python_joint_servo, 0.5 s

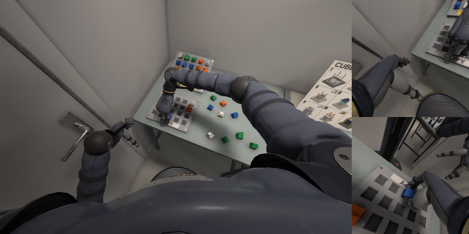R joints 63 15 -87 65 105 -83 -104, 463 -31 36, 0 -1 -100, -85 52 0, 23, tips 15 27 124, 24 65 125, 6 65 125, -10 43 56, -22 42 51. L joints -14 13 -14 140 1 -92 49, 355 154 93, -5 -32 -94, -91 -37 17, 96, tips 15 12 123, 21 -106 124, 4 -106 125, -13 -107 122, -28 -104 102. Torso joints 740. Base. Camera 114 -11 653, 47 -8 -88, -17 -99 0
right.servo_j([1.103, 0.266, -1.511, 1.127, 1.825, -1.453, -1.816])
right.gripper.move(0.023)
right.move_thumb(0.015, 0.027, 0.124)
right.move_index(0.024, 0.065, 0.125)
right.move_middle(0.006, 0.065, 0.125)
right.move_ring(-0.010, 0.043, 0.056)
right.move_little(-0.022, 0.042, 0.051)
left.servo_j([-0.247, 0.229, -0.253, 2.439, 0.015, -1.614, 0.849])
left.gripper.move(0.096)
left.move_thumb(0.015, 0.012, 0.123)
left.move_index(0.021, -0.106, 0.124)
left.move_middle(0.004, -0.106, 0.125)
left.move_ring(-0.013, -0.107, 0.122)
left.move_little(-0.028, -0.104, 0.102)
torso.move(0.740)
base.move(0.000, 0.000, 0.000)

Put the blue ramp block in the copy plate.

right.servo_j([1.086, 0.259, -1.512, 1.102, 1.815, -1.444, -1.834])
right.gripper.move(0.009)
right.move_thumb(0.015, 0.031, 0.123)
right.move_index(0.024, 0.063, 0.124)
right.move_middle(0.006, 0.063, 0.124)
right.move_little(-0.022, 0.041, 0.052)
left.servo_j([-0.246, 0.229, -0.253, 2.438, 0.014, -1.615, 0.849])
